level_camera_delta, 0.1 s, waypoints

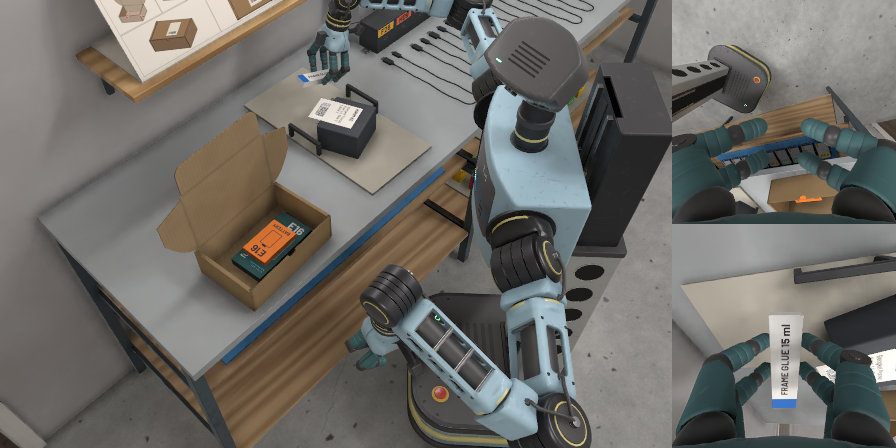R -63 1013 1307, -26 96 -12, 61 6 -79, 26, tips 19 -19 131, 19 23 131, -19 22 131, -19 -20 131. L 56 971 506, 2 99 14, -90 8 -43, 28, tips 19 22 109, 19 -22 109, -19 -22 109, -19 22 109. Base. Camera 1122, -3 78 63, 100 3 0

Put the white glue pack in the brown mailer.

R517471395504492497486t500510497i500483494m500483494r500515494 L500500500500499501499t500500500i500500500m500500500r500500500 B500500500
